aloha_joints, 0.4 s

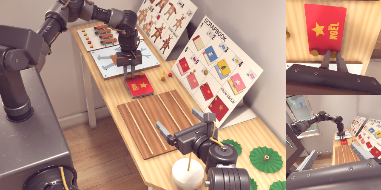R joints 59 42 -25 119 -60 26 -100, 460 -103 320, -3 98 -19, 100 4 3, 110. L joints 108 49 -128 86 -66 13 -159, 544 461 33, 0 0 -100, -97 25 0, 20. Torso joints 632. Camera 60 -712 1078, 31 66 -68, 91 -42 1
[1.879, 0.853, -2.232, 1.493, -1.158, 0.234, -2.772, 0.18, 1.022, 0.729, -0.444, 2.075, -1.054, 0.456, -1.742, 1.00, 0.632]

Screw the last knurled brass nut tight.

[1.877, 0.853, -2.231, 1.494, -1.157, 0.232, -2.764, 0.27, 1.022, 0.729, -0.444, 2.075, -1.054, 0.456, -1.741, 1.00, 0.632]
